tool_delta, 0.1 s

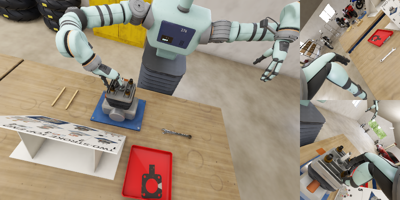R -67 438 368, 8 100 -1, 99 -8 -14, 23, tips 12 22 105, 20 57 105, 5 57 105. L 507 268 413, 0 100 0, 14 0 99, 81, tips 13 10 103, 18 -89 104, 3 -90 105. Base. Camera 665, 17 79 59, 98 -20 0

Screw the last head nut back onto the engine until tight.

R498500501491506446500t500500500i500500500m500500500 L500500500500500500500 B500500500
